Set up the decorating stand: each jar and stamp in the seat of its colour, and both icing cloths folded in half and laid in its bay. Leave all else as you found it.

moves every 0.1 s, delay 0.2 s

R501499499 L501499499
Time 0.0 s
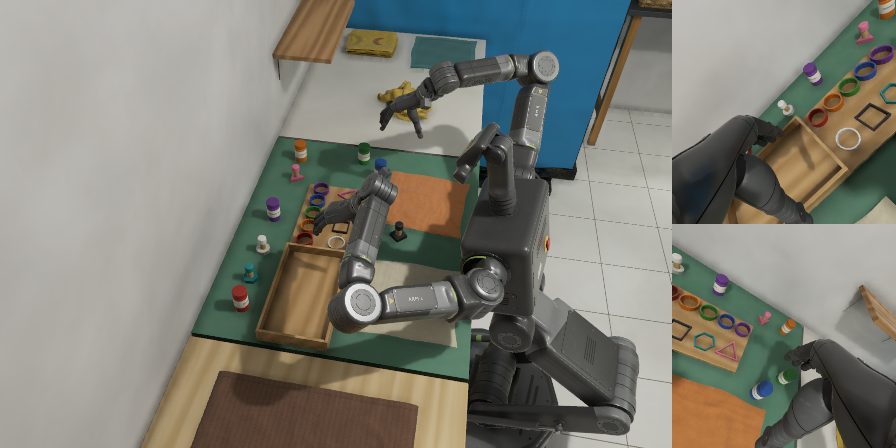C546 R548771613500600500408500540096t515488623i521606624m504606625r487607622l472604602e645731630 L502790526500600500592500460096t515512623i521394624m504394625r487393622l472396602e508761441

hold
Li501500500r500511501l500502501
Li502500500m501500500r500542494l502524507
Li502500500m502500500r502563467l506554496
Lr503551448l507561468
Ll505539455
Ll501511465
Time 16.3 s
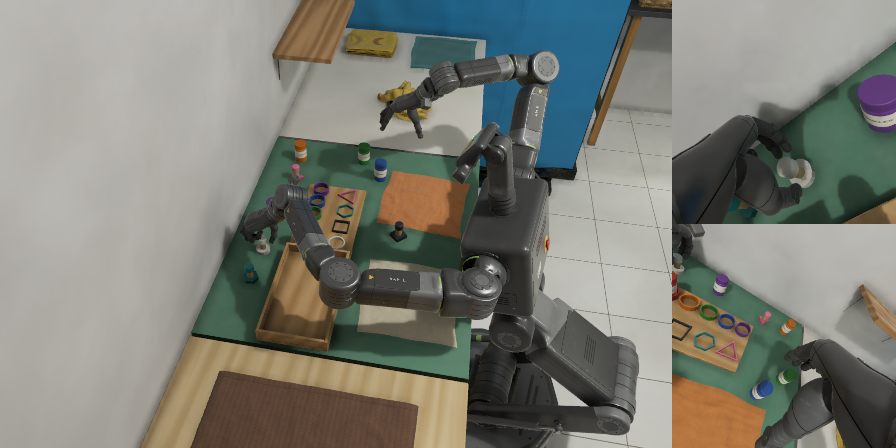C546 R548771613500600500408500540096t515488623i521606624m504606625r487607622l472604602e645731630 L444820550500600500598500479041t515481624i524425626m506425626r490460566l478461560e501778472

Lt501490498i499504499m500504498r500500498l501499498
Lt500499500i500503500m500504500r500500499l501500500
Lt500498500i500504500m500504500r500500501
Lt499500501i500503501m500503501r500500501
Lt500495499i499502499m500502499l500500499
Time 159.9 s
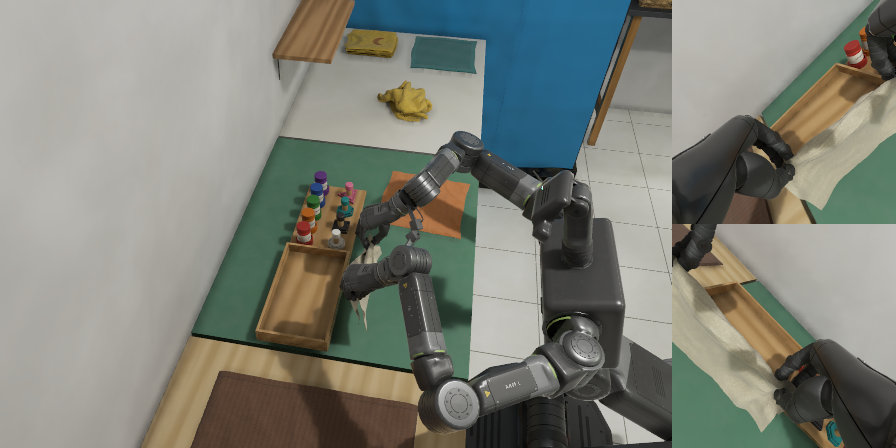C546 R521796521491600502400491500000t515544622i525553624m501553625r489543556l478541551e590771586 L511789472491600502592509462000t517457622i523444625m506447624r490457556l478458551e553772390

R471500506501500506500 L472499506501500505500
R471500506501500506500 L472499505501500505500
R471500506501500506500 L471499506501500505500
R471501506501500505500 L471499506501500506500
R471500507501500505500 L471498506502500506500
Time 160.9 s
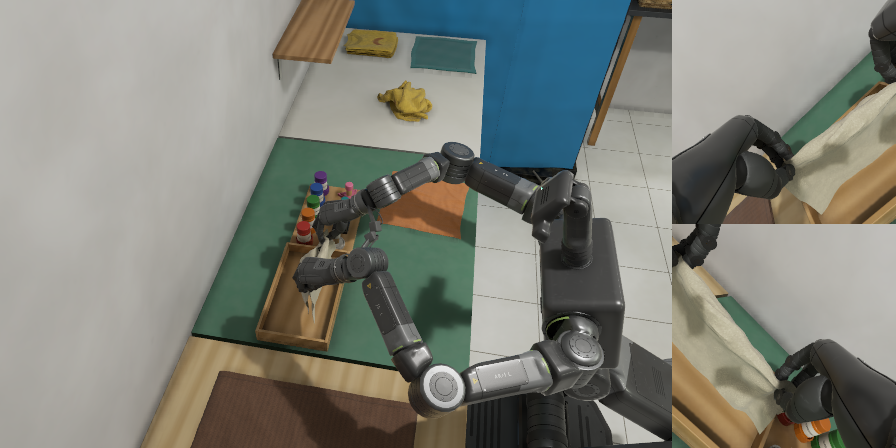C546 R491797528475597505403475499000t515544622i525553624m501553625r489543556l478541551e584775578 L481789478474597505589526463000t517457622i523444625m506447624r490457556l478458551e549775400

R471499506501500506500 L472497506501500506500
R471500506501500505500 L472499506501500506500
R471500506501500505500 L472499506502500506500
R472504506501500505500 L472502505501500505500
R475508505501500505500 L475505505501500505500
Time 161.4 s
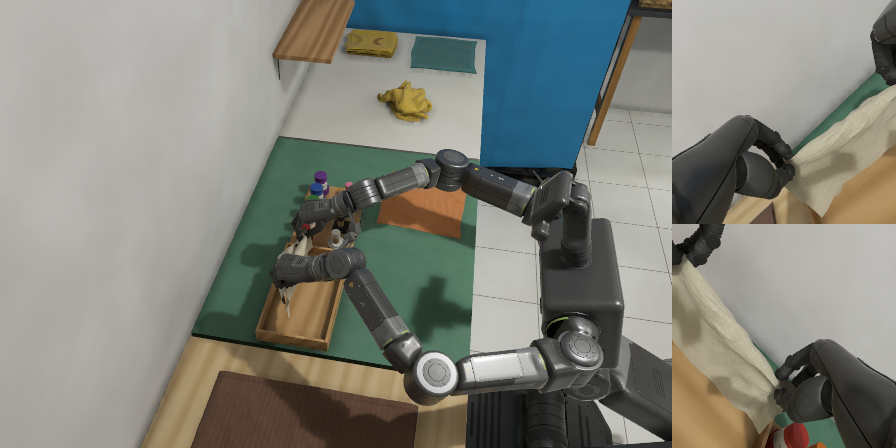C546 R475798531466594507406466498000t515544622i525553624m501553625r489543556l478541551e579776572 L465789482466594507586534463000t517457622i523445625m506447624r490457556l478458551e547775408

R482515504500500504500 L480511505501500504500
R489521503500501503500 L486517503501500503500
R495523501e498511495 L492520501
R499521500 L497519500
R501516501 L501516500500500501500
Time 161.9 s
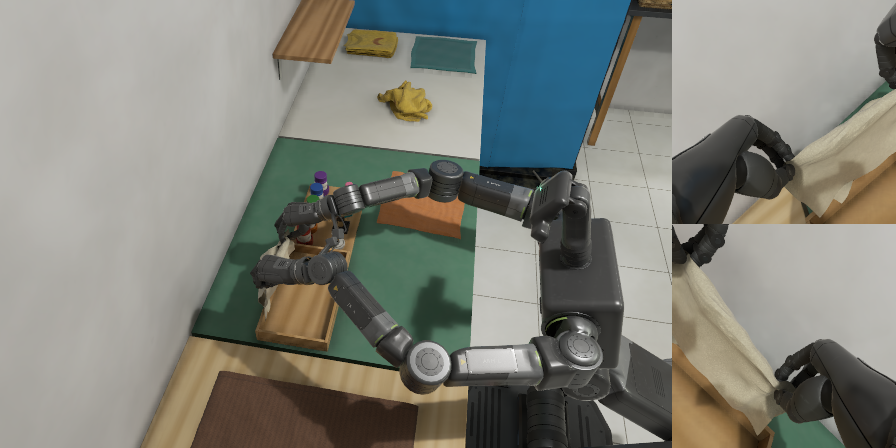C546 R464802533460591508408460498000t515544622i525553624m501553625r489543556l478541551e576781565 L454793484460591508584540464000t517457622i523445625m506447624r490457556l478458551e546778415

R502515501 L502514500
R502512501 L502511500
R502508500 L501508499
hold
hold
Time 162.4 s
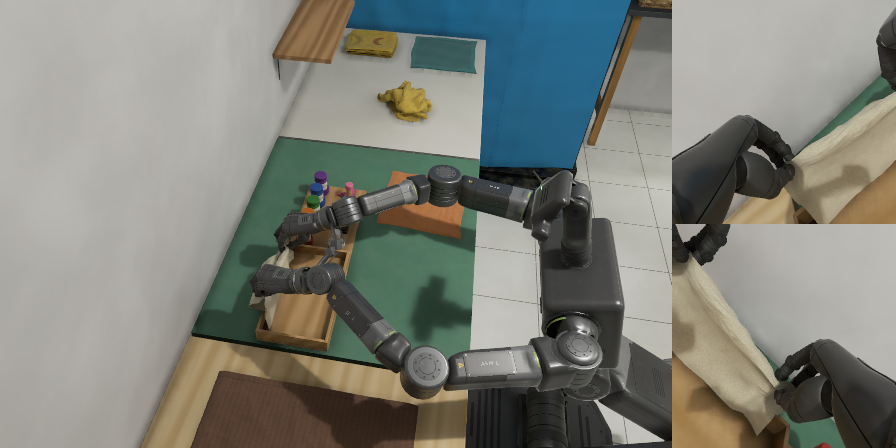C546 R462812534459591508409459498000t515544622i525553624m501553625r489543556l478541551e576785565 L452802485459591508584541464000t517457622i523445625m506447624r490457556l478458551e546783415

hold
hold
hold
R503499500 L505499499
R506499499 L509499498
R509499499 L514499497e502500488
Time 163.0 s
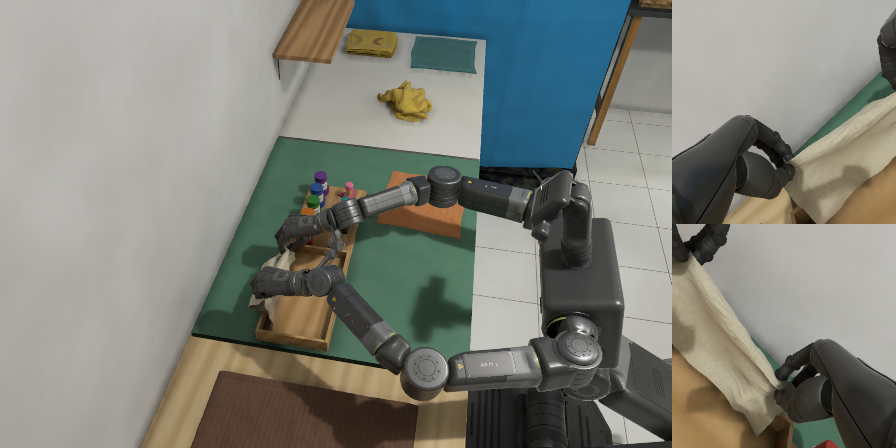C546 R463814533459591508409459498000t515544622i525553624m501553625r489543556l478541551e576785566 L452804485459591508584541464000t517457622i523445625m506447624r490457556l478458551e546784414

R511499498 L517499496e502500486
R513500498 L520501495e503501484
R514501498 L521503496
R515502498 L522505495
R515503498 L523506495
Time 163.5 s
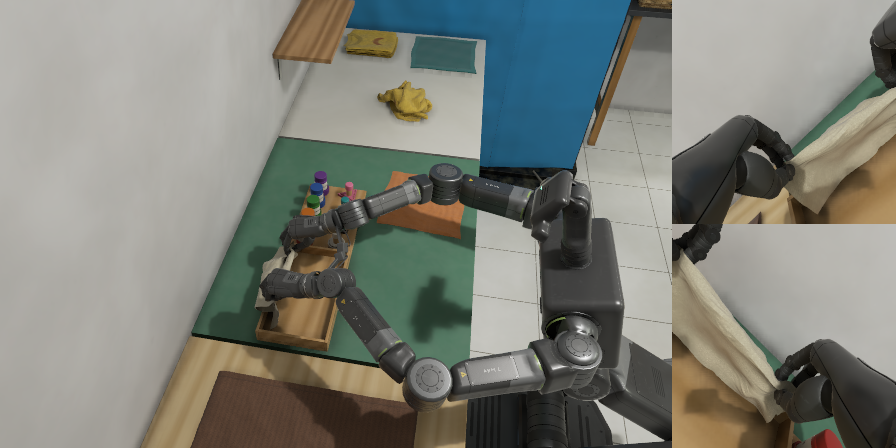C546 R467814532459591508409459498000t515544622i525553624m501553625r489543556l478541551e577786569 L459804483459591508583541464000t517457622i523445625m506447624r490457556l478458551e546784408

R514504498 L523508495
R514504498 L522509496
R512504498 L519510496
R510504498 L515509497
R507503499 L511507497
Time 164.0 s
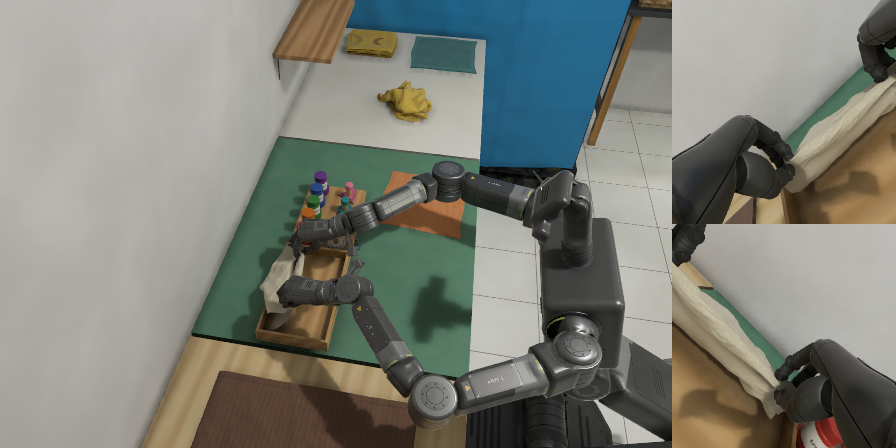C546 R473816531459591508409459498000t515544622i525553624m501553625r489543556l478541551e580787574 L469808481459591508584541464000t517457622i523445625m506447624r490457556l478458551e548787400

R506502499 L508505498
R504501500
hold
hold
hold
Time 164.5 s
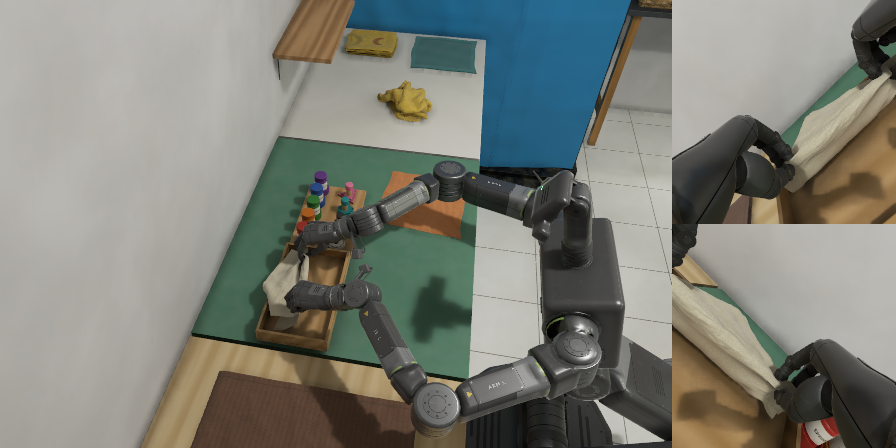C546 R476818531459591508409459498000t515544622i525553624m501553625r489543556l478541551e581789576 L473812480459591508584541464000t517457622i523444625m506447624r490457556l478458551e550790397

hold
R504500500e500498501 L505501499
R508501499 L509503498
R512503498 L513507497e502503493
R513503498 L514508497e503503492
R514506498 L514511497e504505492
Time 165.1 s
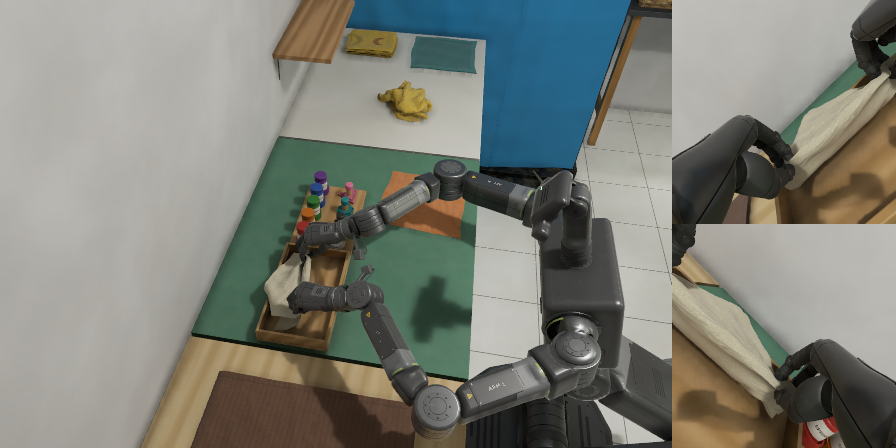C546 R478819530459591508409459498000t515544622i525553624m501553625r489543556l478541551e582788576 L475813479459591509584541464000t517457622i523444625m506447624r490457556l478458551e550790396

R513507498 L514512497
R512508498 L513513498
R510507498 L510513498
R507505499 L507511498
R504504500 L506507499
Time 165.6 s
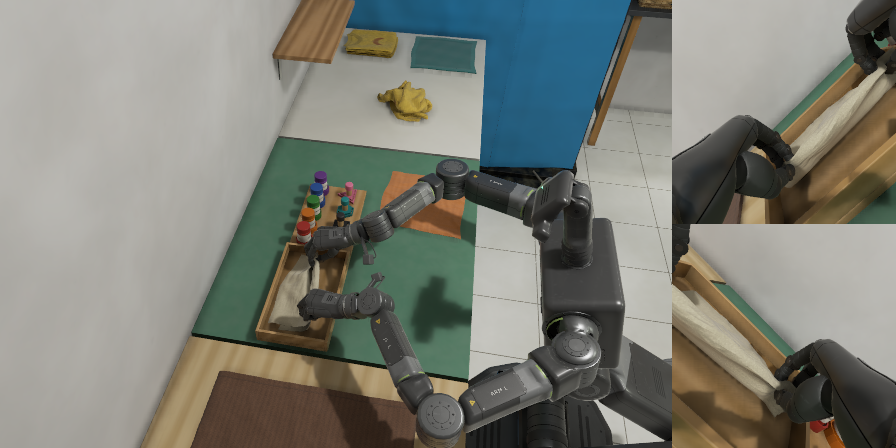C546 R483822529459591508409459498000t515544622i525553624m501553625r489543556l478541551e584791579 L481818478459591508584541464000t517457622i523445625m506447624r490457556l478458551e552793392

L504503499
R502500500
L501499500
hold
hold
R497495501 L497494501
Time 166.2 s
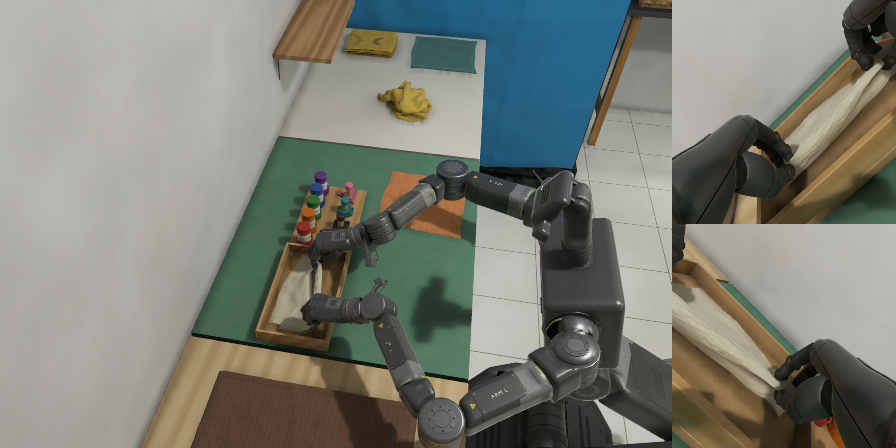C546 R485824529459591508409459498000t515544622i525553624m501553625r489543556l478541551e585792580 L483822478459591508584541464000t517457622i523444625m506447624r490457556l478458551e552795391

R493491502 L492490502
R490486502 L486483503
R488484503 L482481504
R486481503 L479477504
R485481503 L479477505
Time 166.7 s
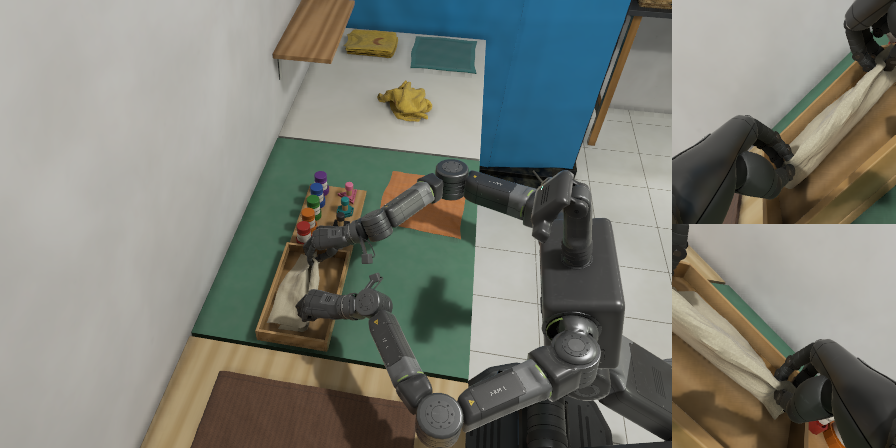C546 R482821529460591508409460498000t515544622i525553624m501553625r489543556l478541551e584791579 L479818479459591508584541464000t517457622i523445625m506447624r490457556l478458551e552794393

R485483503 L479477504e493485516
R485483503 L478477505
R484483504e493489488 L477478505
R484484504e492489487 L477480505
R483485504 L477481505
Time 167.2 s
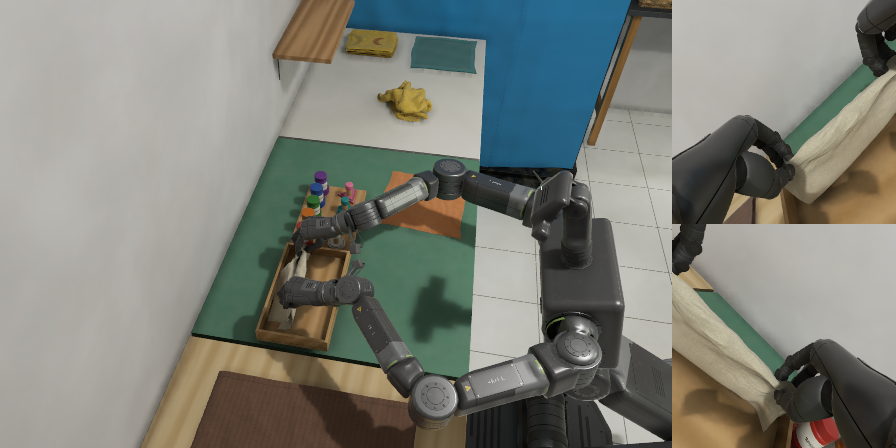C546 R474813531460591508409460498000t515544622i525553624m501553625r489543556l478541551e581786575 L468808481459591508584541463000t517457622i523445625m506447624r490457556l478458551e548787400

R484489503 L478484505
R487489503500500501500 L482487504
R491492502 L488490503
R496494501 L494493501
hold
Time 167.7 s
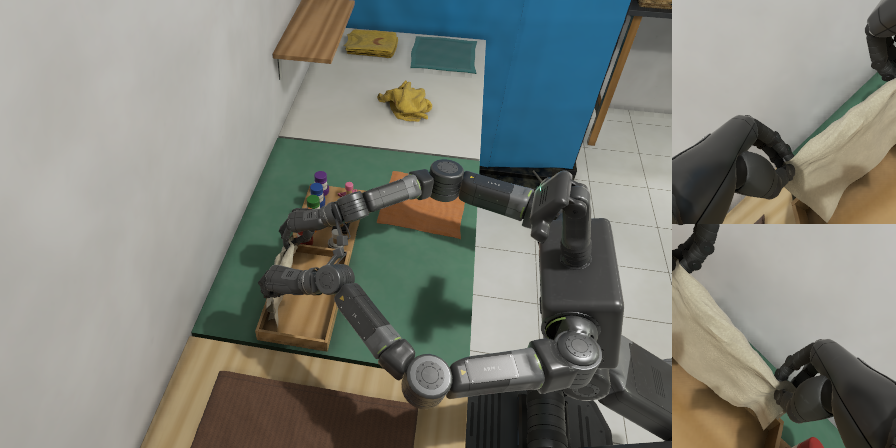C546 R466807533459591508409459498000t515544622i525553624m501553625r489543556l478541551e577782569 L457801483460591508584541463000t517457622i523445625m506447624r490457556l478458551e546782409

hold
hold
hold
hold
hold
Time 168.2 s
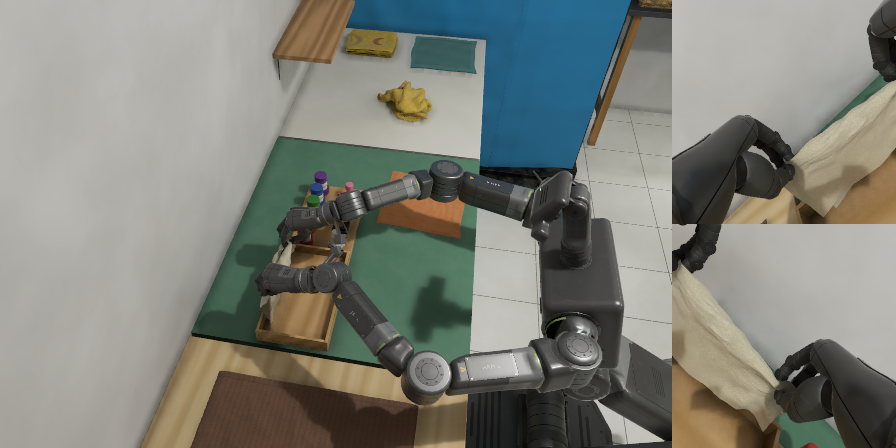C546 R465806533459591508409459498000t515544622i525553624m501553625r489543556l478541551e576782567 L456800484459591508584541464000t517457622i523445625m506447624r490457556l478458551e546782411

R502499501
hold
hold
hold
hold
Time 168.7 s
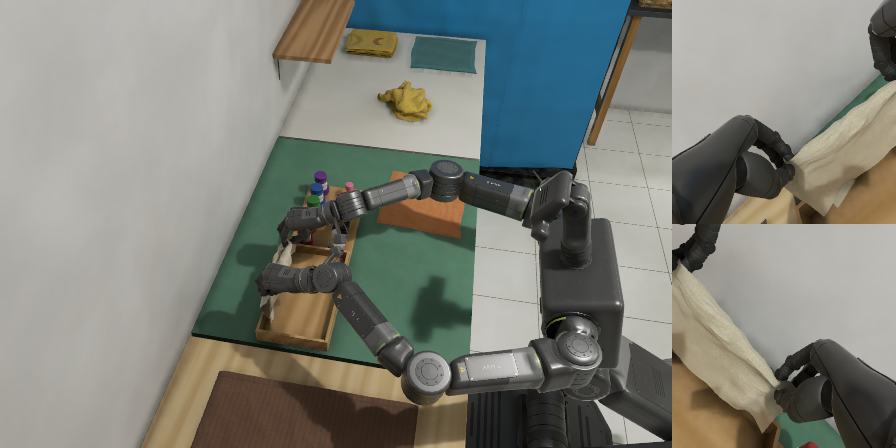C546 R465806533459591508409459498000t515544622i525553624m501553625r489543556l478541551e577782568 L456800484459591508584541464000t517457622i523445625m506447624r490457556l478458551e546782411

hold
hold
R500494500 L501493500
R499488501 L500487500
R494484502 L498479501
R489485503 L495476501
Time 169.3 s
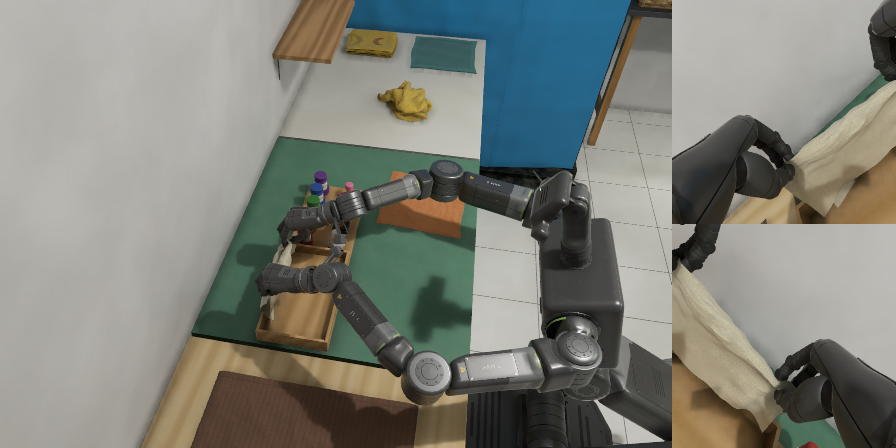C546 R465806533459591508409459498000t515544622i525553624m501553625r489543556l478541551e577782568 L456799484459591508584541464000t517457622i523445625m506447624r490457556l478458551e546782411

R484489503 L488477503
R480493504 L481484504
R479498505 L476491505
R480503505 L475497505
R485509504 L477504504
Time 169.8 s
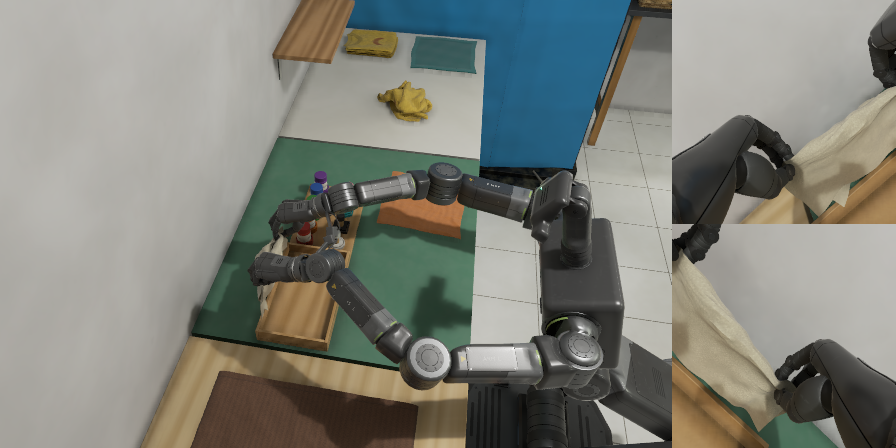C546 R460800534459591508409459498000t515544622i525553624m501553625r489543556l478541551e573779560 L452791485459591509584541464000t517457622i523445625m506447624r490457556l478458551e546776418

R490515503 L482510503
R497518502 L490517501
R502520501 L499521500
R505517500 L503520498
R506513500 L504515498
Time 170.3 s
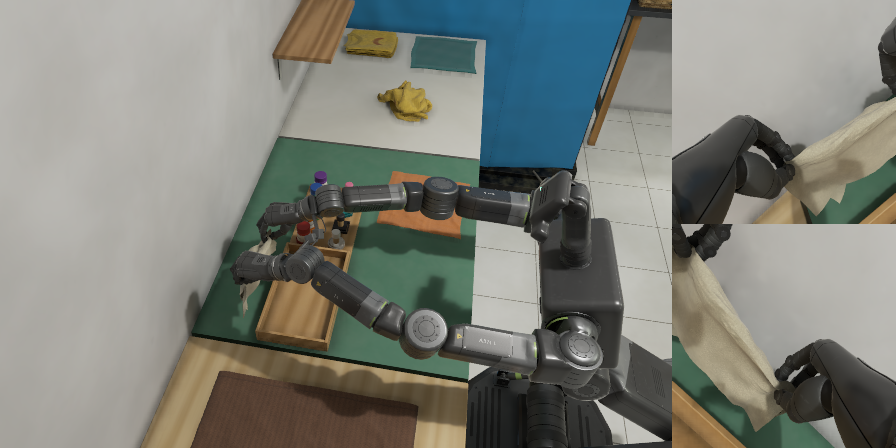C546 R451804536459591508409459498000t515544622i525553624m501553625r489543556l478541551e570780548 L441792487460591508584541463000t517457622i523445625m506447624r490457556l478458551e546775434

R505507500
L503502499
hold
hold
hold
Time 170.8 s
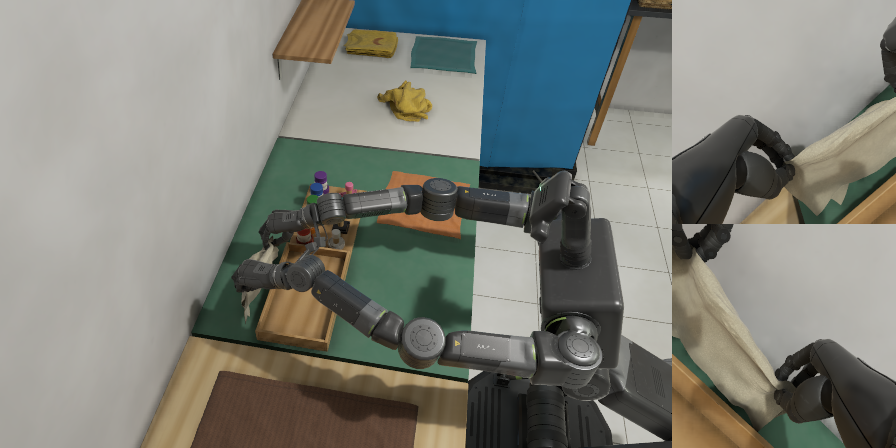C546 R451811536459591508409459498000t515544622i525553624m501553625r489543556l478541551e570784551 L441800487459591508584541464000t517457622i523445625m506447624r490457556l478458551e546780431

hold
hold
L503498499
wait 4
R506499499 L506499498e500498495
R509499499 L510500497
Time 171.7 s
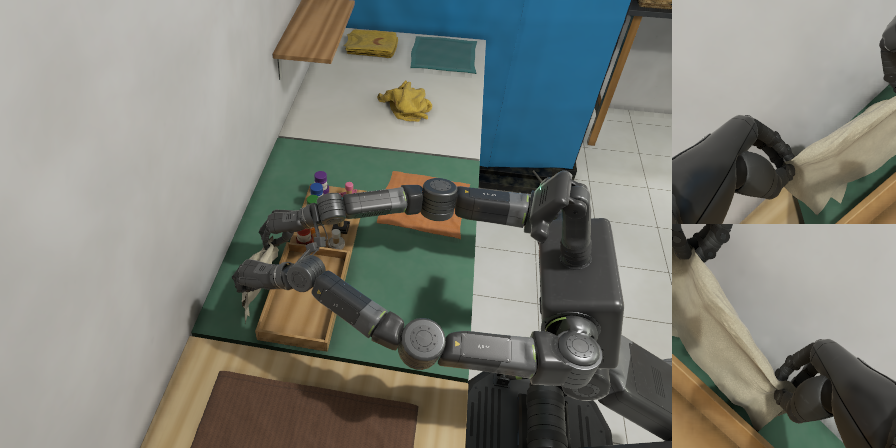C546 R451812536459591508409459498000t515544622i525553624m501553625r489543556l478541551e570784551 L441800487459591508584541464000t517457622i523445625m506447624r490457556l478458551e546780431

R513500498e504499515 L515501496
R515501498 L519504495
R515502498 L521505495
R515501498 L522506495
R516502498 L523507495
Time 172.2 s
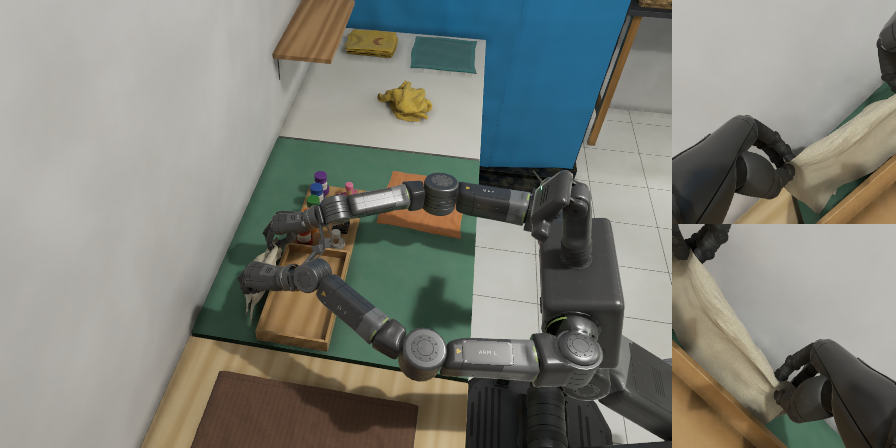C546 R455812535459591508409459498000t515544622i525553624m501553625r489543556l478541551e572783557 L445801486459591508583541464000t517457622i523445625m506447624r490457556l478458551e545780423

R516502498 L523508495
R516503497 L522508495
R515503497 L521510495
R515504498 L519511495
R514504497 L519512496
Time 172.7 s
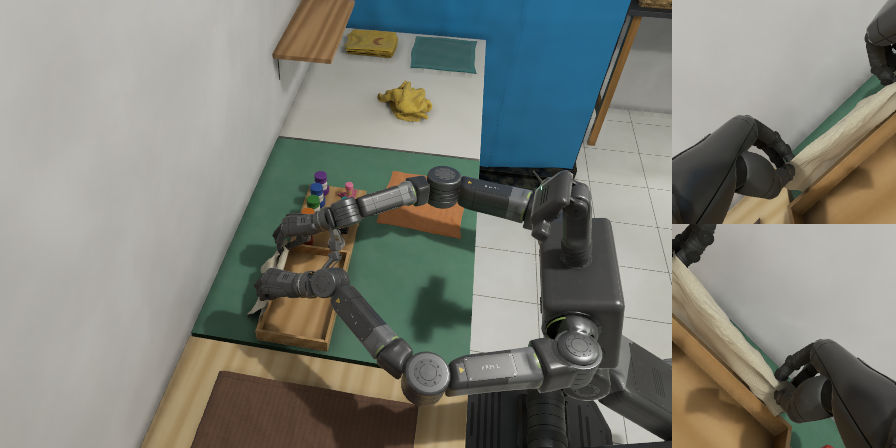C546 R462813534459591508409459498000t515544622i525553624m501553625r489543556l478541551e576785565 L455805484459591508583541464000t517457622i523445625m506447624r490457556l478458551e546784411

R514504498 L518513497e503506487
R514505497 L519512496
R514505498e504502508 L519512496
R514505497e505501508 L519512496
R514504498 L519511496
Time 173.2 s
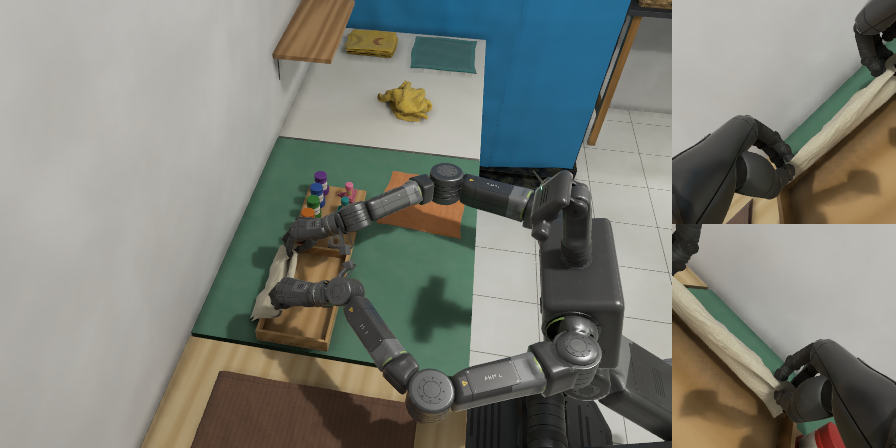C546 R468816533459591508409459498000t515544622i525553624m501553625r489543556l478541551e578787571 L463811482459591508583541464000t517457622i523445625m506447624r490457556l478458551e548788403

R514506498 L520510496
R513506498 L520510496
R513505498 L519510496
R512505498 L518508496
R512504499 L517507497
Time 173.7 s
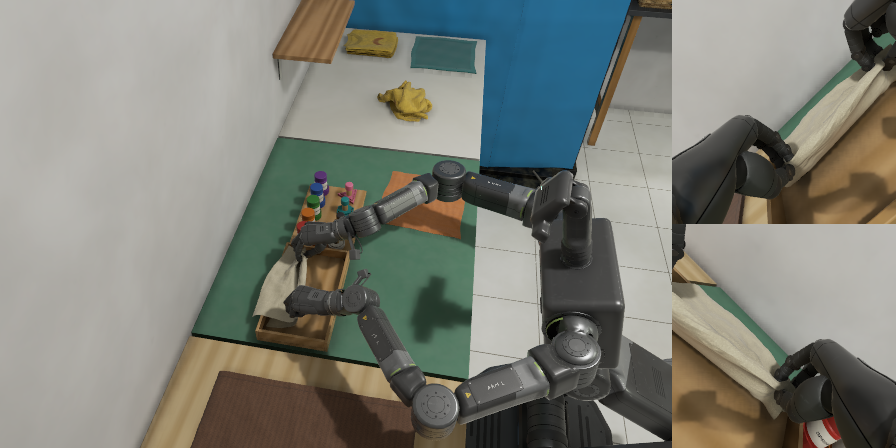C546 R475819531459591508409459498000t515544622i525553624m501553625r489543556l478541551e581788575 L473818480459591509583541464000t517457622i523444625m506447624r490457556l478458551e550792396

R510504499 L513505497
R508502499 L509503498
L505501498
hold
hold
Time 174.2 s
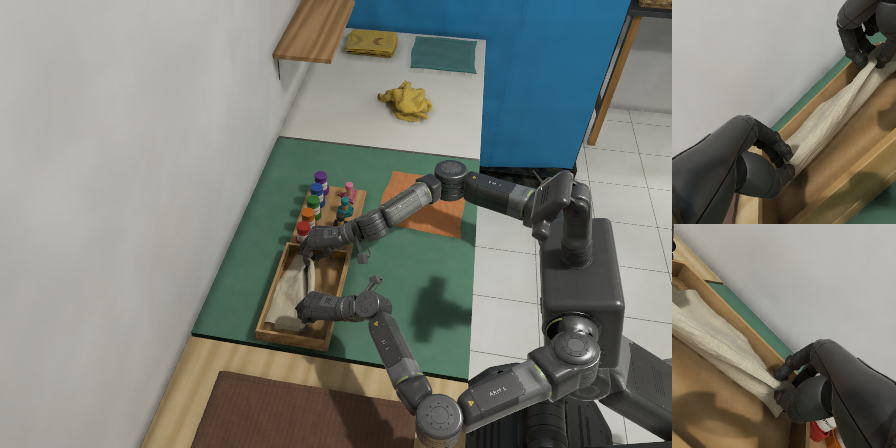C546 R479822530459591508409459498000t515544622i525553624m501553625r489543556l478541551e583790578 L480821479459591509583541464000t517457622i523444625m506447624r490457556l478458551e552795392

R501499501
hold
R502500501 L501500499500500499500
R503502500 L502502499499500496500
R504504500 L503504499498500493500
R505504500 L504504499498500491500e497492505
R506504501 L505505499498500490500
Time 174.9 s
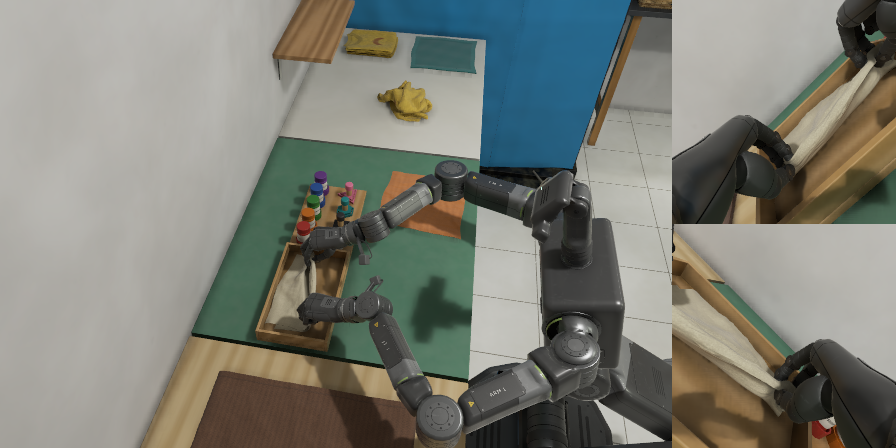C546 R480823530459591508409459498000t515544622i525553624m501553625r489543556l478541551e583791578 L481822478462592508585538463000t517457622i523444625m506447624r490457556l478458551e552795392

R506504500 L505503499498500489500
R507504500 L505503499497500489500
R507504500 L505502499497500489500
R507503500 L505501499498500490500
R507502500 L505500498498500492500
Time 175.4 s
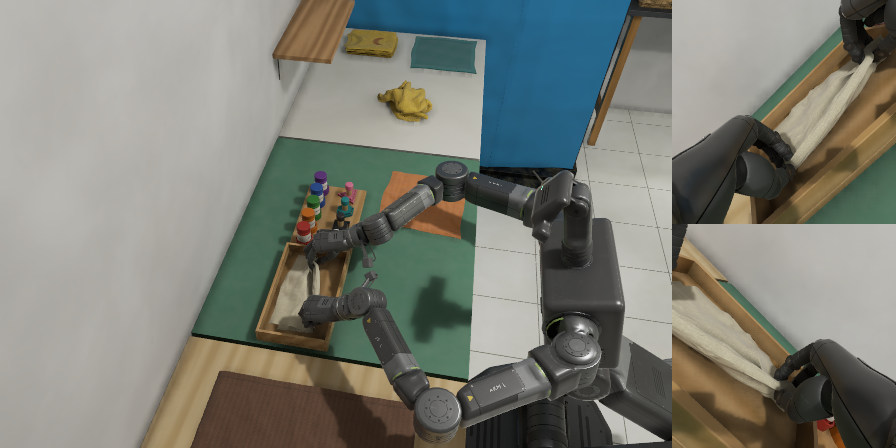C546 R482825529459591508409459498000t515544622i525553624m501553625r489543556l478541551e584792579 L483825478477597505590523462000t517456622i523444625m506447624r490457556l478458551e551792394

R505501500 L504500499499500495500
Li497516493
R502501501 L501499500500500499500
hold
hold
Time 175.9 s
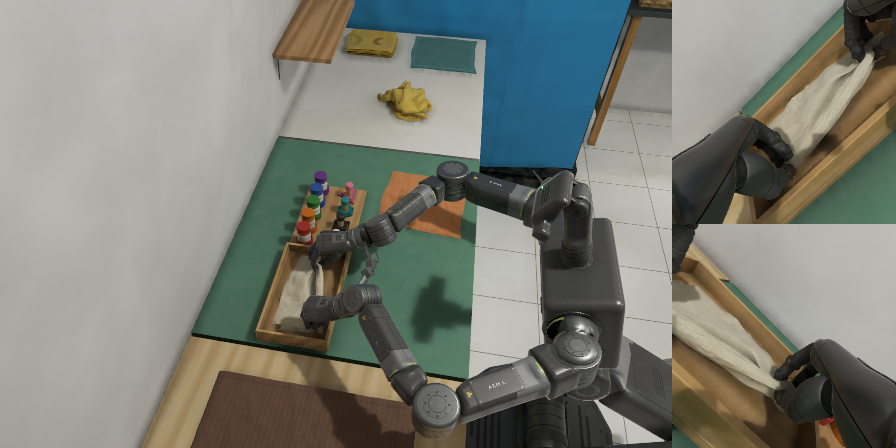C546 R485825529459591508409459498000t515544622i525553624m501553625r489543556l478541551e585793580 L485826477488599503592512462000t517456622i523444625m506447624r490457556l478458551e550790396

hold
R501500501i495488495 L500498500t502475487i497515493
R501498501t502514493i497494497m504493495r500499501l501500501 L498497500t501484492i498509496m499506496r500501501l500501501
R500497501t501495500i499506500m505506499r501498506l501498503 L497497500t499502499i500497499m500494500r500501504l501503503
R500496501t500481502i500515500m503515500r500499506l501498507 L497496500t498516502i500489500m500486501r500502505l501502507
R501496501t499477503i500515501m503517501r500499504 L498496500t498519503i500489501m500485502
R502496500i499512501r500500502 L499496501i500491501r500503504
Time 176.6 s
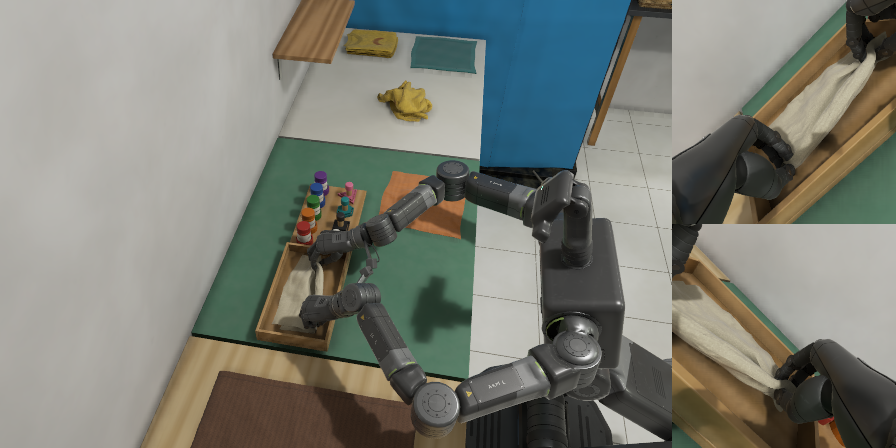C546 R485825529459591508409459498000t516544622i524555625m503554625r490542557l478541552e585793580 L484825477488599503592512462000t517456622i523444625m506447624r490457557l478459552e550790397

R503496499t499493501i499504501m501505501r500500502l500500502e500495500 L500497501t500506501i500497501m500497501r500502504l500500502
R504496499t500496500r500500502 L501497501t500501500
R506495499i500499500m500499500r500500502 L501494500
R508494499t500499500 L502492500r500499501
R511492497t500501500r500499501 L503487500r500499501
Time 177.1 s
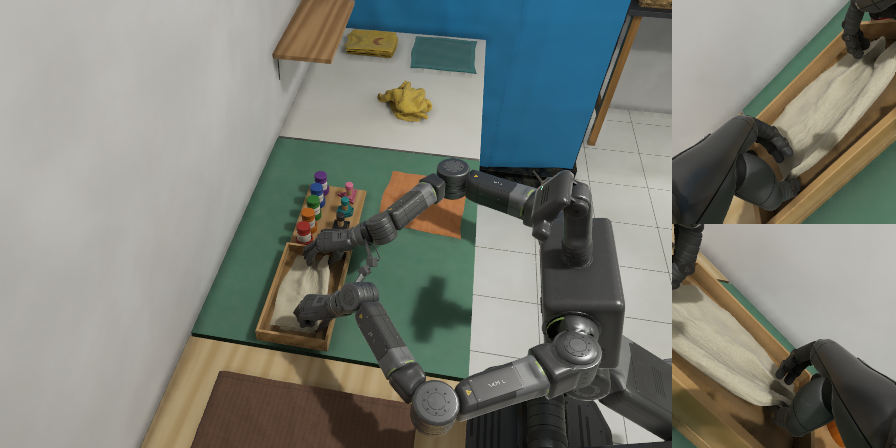C546 R485824529459591508409459498033t515523624i523571626m506571626r490541564l478539559e585791581 L483824478488599502592512462027t515474625i523432626m506432626r490461565l478461559e549789398

R514490497r500499501 L504486500500500501500i500500499
R516488497 L505483499
R517487497 L505483498500500501500
R517486496 L506482497500500501500
R516486497 L507482496500500502500
